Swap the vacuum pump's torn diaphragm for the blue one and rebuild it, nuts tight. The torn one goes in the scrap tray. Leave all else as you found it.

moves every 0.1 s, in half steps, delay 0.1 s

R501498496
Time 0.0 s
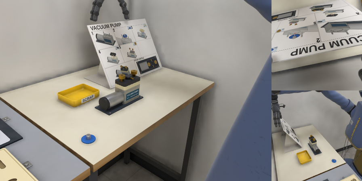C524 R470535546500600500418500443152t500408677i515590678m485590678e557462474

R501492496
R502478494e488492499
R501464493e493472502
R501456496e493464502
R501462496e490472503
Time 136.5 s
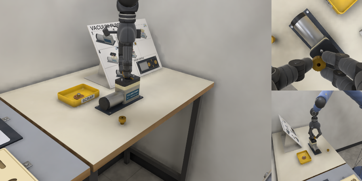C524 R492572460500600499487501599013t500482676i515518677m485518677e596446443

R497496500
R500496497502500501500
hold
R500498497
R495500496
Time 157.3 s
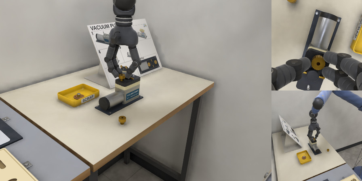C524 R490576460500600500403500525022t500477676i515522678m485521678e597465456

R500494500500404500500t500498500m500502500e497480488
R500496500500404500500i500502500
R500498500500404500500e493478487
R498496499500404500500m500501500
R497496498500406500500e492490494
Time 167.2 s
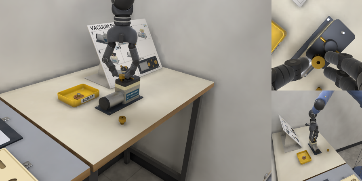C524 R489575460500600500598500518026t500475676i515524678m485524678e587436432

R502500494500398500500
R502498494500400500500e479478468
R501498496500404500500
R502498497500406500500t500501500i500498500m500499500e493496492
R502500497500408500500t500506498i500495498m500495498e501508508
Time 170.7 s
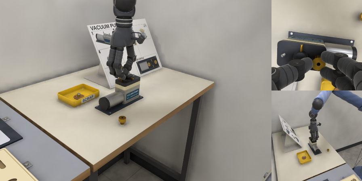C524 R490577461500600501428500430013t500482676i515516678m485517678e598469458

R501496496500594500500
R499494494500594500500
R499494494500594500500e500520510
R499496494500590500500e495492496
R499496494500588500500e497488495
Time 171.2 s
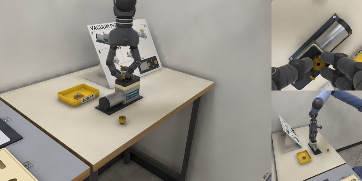C524 R490577460500600500401500513012t500482676i515516678m485517678e598472459

R498496496500590500500
R500496497500588503500t500513495i500490496m500487495e501520508
R500498497500558503500t500511496i500494497m500488495
R501500498500522500500t500512495i500493497m500487495
Rt500507497i500497499m500490497
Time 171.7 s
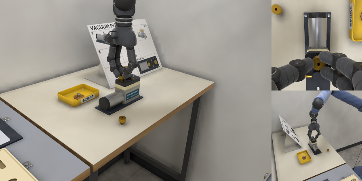C524 R490576459500600500431500572006t500486674i515512676m485517677e598473460

Rt500502500m500494499
Rt500498502i500499500m500496499
Rt500495502i500502500m500499499e500498500
R503504500t500489503i500508501m500504500e501490496
R503502500t500485504i500512502m500507501e498486493
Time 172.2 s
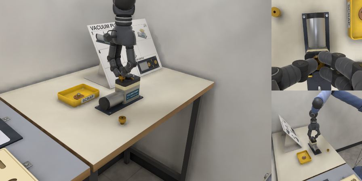C524 R490575459500600500431500573002t500490673i515512676m485516677e597472459

R502502497501494498500t500484504i500512502m500508501e499478489
R502502497501462498500t500484505i500507501e494452475
R500496497500426500500t500496501i500501500m500501500e494450472
R500492497500410500500t500501500
R503498500500406500500t500504499e497478488
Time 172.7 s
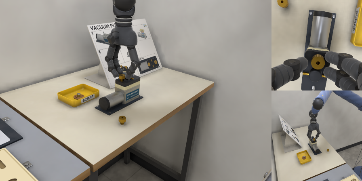C524 R490576460500600500409500542028t500473677i515523678m485524678e596462454

R500500500500422500500t500506500i500495500m500496500
R500500497500458500500m500496500
R501502496t500505500i500495500m500496500
Rt500505500i500495500m500496500
Rt500501500i500499500m500501500
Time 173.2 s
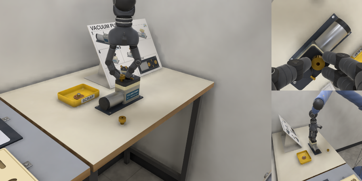C524 R490576460500600500400500498017t500480677i515519678m485520678e596459452

Rt500506497i500496498m500496498
R500498497500516500500t500513494i500490496m500490496
R500498497502552501500t500519492i500485494m500485495e501516508
R498498496502582501500
R498498496500592500500e500528516
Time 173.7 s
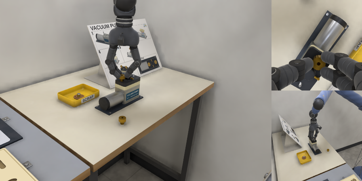C524 R490576460500600500405500533010t500483675i515515677m485516677e597461454

R498500496500594500500t500514494i500490496m500490496
R500506497500566500500t500504498i500493497m500493497
R500506497500528500500t500505498m500492497
Rt500506498i500493497m500491497
Rt500507497i500492496m500490496
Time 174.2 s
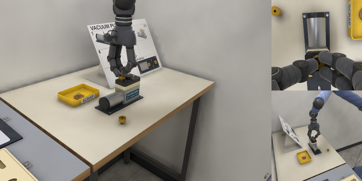C524 R490575459500600500431500572001t500491672i515512676m485516677e597465456

hold
R501504498t500504498i500495497m500492497e498498499
Rt500497501i500500499m500497499e498488493
R501502498t500484504i500511501m500508501
R501498498t500489505i500507502m500504502
R502492497t500479505i500514502m500512502
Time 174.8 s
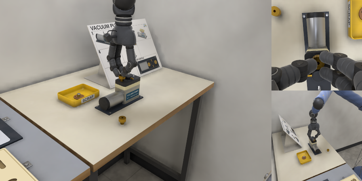C524 R490575460500600500431500572014t500482675i515519677m485520677e597463454

R501486496i500508501m500507501
R499484494500470500500t500493500e498486493
R498490496500430500500t500500499e494480488
R500496497500408500500t500502500e494478485
R500498497500402500500
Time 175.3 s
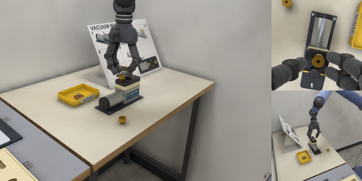C524 R490573460500600500407500536033t500471676i515526678m485526678e596458451

R500496497500402500500e492478484
R501496498501402498500
R500498497500402500500e491476483
R498498496500402500500
R500496497500402500500e489476481
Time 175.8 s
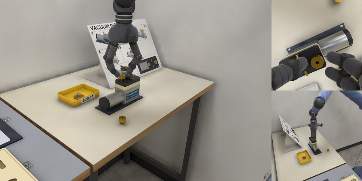C524 R490574459500600500416500445032t500472677i515527678m485526678e595450446

R500496497500402500500
R500496497500402500500e489474479
R500498497500402500500
R500496497502402501500e487474474
R500498497500402500500
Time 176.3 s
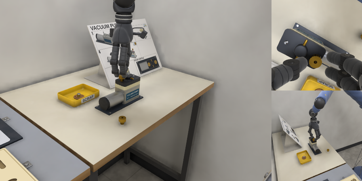C524 R490573460500600500496500400032t500472677i515527678m485526678e592442439

R500496497500402500500e484476475
R500498497500402500500
R498498496500400500500e482474471
R500498497500398500500
R500496497500398500500e482474468
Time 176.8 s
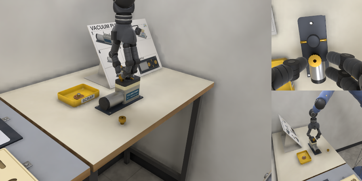C524 R490573460501600500579499439032t500472677i515527678m485526678e587434430

R501498496500398500500
R500496497500402500500
R500496497500408500500e491492488
R501490486499432502500e508502506
R502482471500460500500e520506513
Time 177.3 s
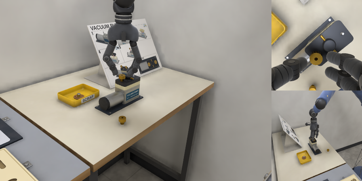C524 R490573459500600500598500520032t500472677i515527678m485526678e585429425

R502484458502470501500e519508515
R502492448500468500500e515510517
R502500443500468500500e511514519
R502506443500468500500e510520523
R503516444498466499500e507532533
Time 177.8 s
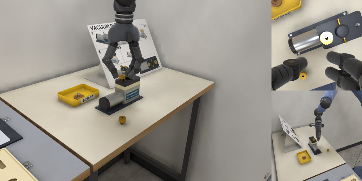C524 R491572445500600501587500549032t500472677i515527678m485526678e590431428

R502528446498466499500e502546545
R502536446500466500500e499556553
R502538446500466500500e496560553
R502540443500466500500e487546536
R502540443500466500500e479526514
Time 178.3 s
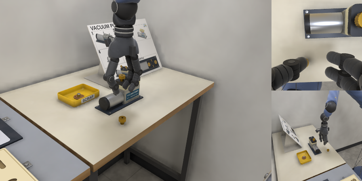C524 R492582431500600500566500575032t500472677i515527678m485526678e590443439

R502536446500466500500
R502536448500470500500
R503534464500478500500
R500528480498488499500
R500516490
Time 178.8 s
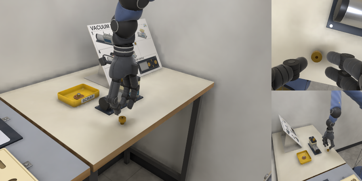C524 R492592420500600500547499588032t500472677i515527678m485526678e584446440

R499504494500498500500
hold
hold
hold
hold
hold
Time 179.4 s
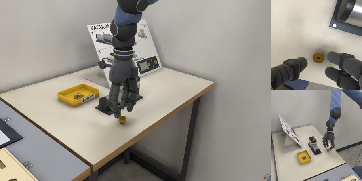C524 R492593420500600500546500589032t500472677i515527678m485526678e583447440

R501500498
hold
R500500497
hold
hold
R500514497t500502499i500499500m500498499
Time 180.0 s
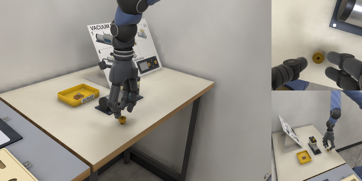C524 R492593420500600500546500589032t500472677i515527678m485526678e583447440

R500530497t500506498i500496499m500496499
R498534499t500502500i500499500m500499500
R498526499t500505499i500497499m500497499
R501516496t500501501i500498501m500498501
R501506496t500504500i500490500m500490500
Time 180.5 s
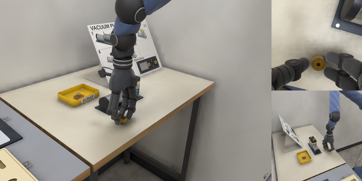C524 R492601420501600500546500589024t500477676i515524677m485523677e580452443

Rt500503501
Rt500504500i500495500m500495500
Rt500502500m500499500
Rt500507497i500496498m500496498
Rt500512495i500491496m500491496
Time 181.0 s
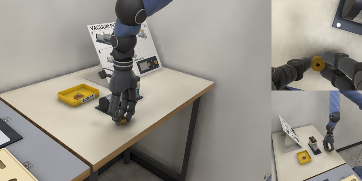C524 R492601420500600500546500589016t500479677i515518678m485517678e580452443

Rt500514494i500490496m500490496
Ri500489496m500490496
Rt500513495
R500492497
R500474503e512484494
